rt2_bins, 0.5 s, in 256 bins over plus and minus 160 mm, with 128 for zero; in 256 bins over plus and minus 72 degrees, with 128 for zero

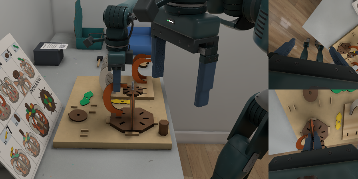R 426 -299 145, 0 0 -100, -49 -87 -1, 5. L 512 94 338, 0 0 -100, 0 -100 0, 110. Base. Camera 820 475 563, -45 -77 -44, -87 50 2

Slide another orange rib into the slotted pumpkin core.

0 128 128 122 127 128 127 254 128 128 128 128 128 128 0 128 128 128
